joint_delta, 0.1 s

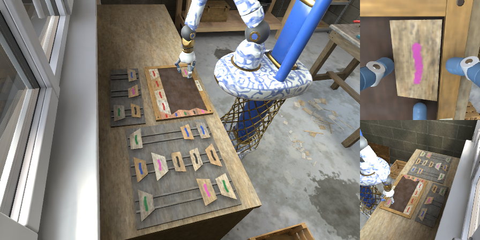R joints 41 38 19 133 -47 22 -130, 331 -141 18, -10 -3 -99, -86 50 7, 67, tips 0 -41 147, 36 20 147, -37 21 147. Torso joints 577. Base. Camera 699 837 781, -23 -61 -76, -96 25 10

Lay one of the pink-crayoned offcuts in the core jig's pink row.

R471496475507480492529501t500499500i500500500m500500500 B500500500
